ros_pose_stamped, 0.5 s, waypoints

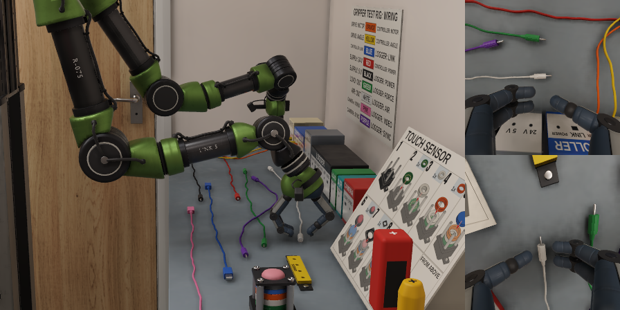R 574 -202 15, 0 0 -100, -98 18 0, 27, tips 0 -23 130, 12 22 131, -12 22 131. L 607 398 83, -1 0 -100, 1 100 0, 20, tips 0 19 130, 12 -18 130, -12 -18 130. Base. Camera 290 -1570 527, 9 97 -23, 100 -9 1
right_pose: {position: {x: 0.5737, y: -0.2019, z: 0.0153}, orientation: {x: 0.638, y: -0.770, z: 0.001, w: 0.000}}
right_gripper: {position: 0.0270}
right_thumb: {thumb_x: 0.0000, thumb_y: -0.0225, thumb_z: 0.1296}
right_index: {index_x: 0.0115, index_y: 0.0215, index_z: 0.1307}
right_middle: {middle_x: -0.0115, middle_y: 0.0217, middle_z: 0.1309}
left_pose: {position: {x: 0.6072, y: 0.3981, z: 0.0825}, orientation: {x: -0.003, y: -1.000, z: -0.001, w: 0.004}}
left_gripper: {position: 0.0201}
left_thumb: {thumb_x: 0.0000, thumb_y: 0.0191, thumb_z: 0.1296}
left_index: {index_x: 0.0115, index_y: -0.0179, index_z: 0.1302}
left_middle: {middle_x: -0.0115, middle_y: -0.0184, middle_z: 0.1301}
base: {forward: 0.0000, left: 0.0000, turn_left: 0.000}

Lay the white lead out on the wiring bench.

right_pose: {position: {x: 0.5737, y: -0.2015, z: 0.0066}, orientation: {x: 0.638, y: -0.770, z: 0.002, w: -0.001}}
right_gripper: {position: 0.0276}
right_thumb: {thumb_x: 0.0000, thumb_y: -0.0229, thumb_z: 0.1300}
right_index: {index_x: 0.0115, index_y: 0.0220, index_z: 0.1307}
right_middle: {middle_x: -0.0115, middle_y: 0.0218, middle_z: 0.1308}
left_pose: {position: {x: 0.6072, y: 0.3982, z: 0.0824}, orientation: {x: -0.003, y: -1.000, z: -0.001, w: 0.004}}
left_gripper: {position: 0.0199}
left_thumb: {thumb_x: 0.0000, thumb_y: 0.0192, thumb_z: 0.1296}
left_middle: {middle_x: -0.0115, middle_y: -0.0179, middle_z: 0.1299}
base: {forward: 0.0000, left: -0.0001, turn_left: 0.000}
